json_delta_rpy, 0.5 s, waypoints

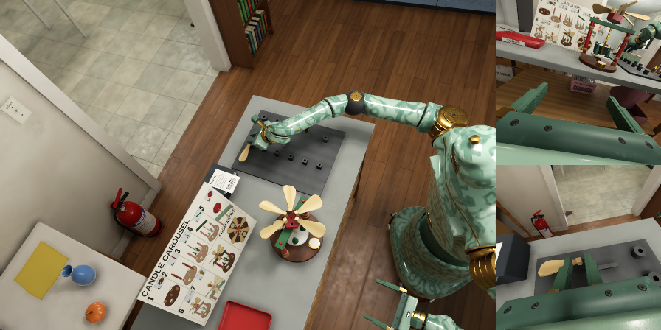R 818 -345 92, 65 -37 -67, -44 -90 7, 23. L 432 289 17, 87 -47 -17, -47 -88 3, 110. Base. Camera 598 398 1263, 18 -46 -87, -98 1 -20

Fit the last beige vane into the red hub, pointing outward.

{"right": {"position": {"x": 13.9, "y": -6.2, "z": -24.0}, "rotation": {"roll": 0.0, "pitch": -0.1, "yaw": 0.0}}, "left": {"position": {"x": -0.6, "y": 0.2, "z": -0.3}, "rotation": {"roll": -0.1, "pitch": -0.2, "yaw": 0.0}}, "base": {"forward": -0.2, "left": -0.3, "turn_left": 0.0}}
